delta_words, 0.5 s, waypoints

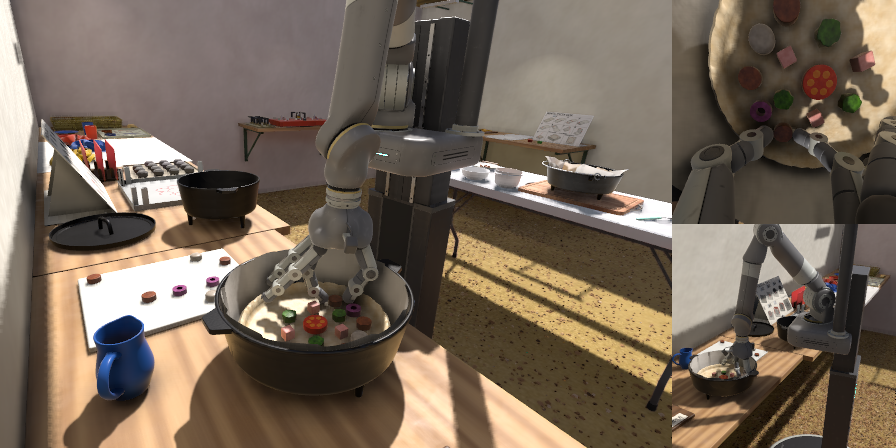R 16 369 615, -3 100 -1, -99 -3 -10, 26, tips 0 -27 176, 30 122 160, 0 22 178, -30 120 161. Base. Camera 439, 2 35 94, 100 -5 0

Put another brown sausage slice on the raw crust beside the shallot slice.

R right 1 up 19 near 2 cw 1 open 4t500499500i500501500m500503500r500502499
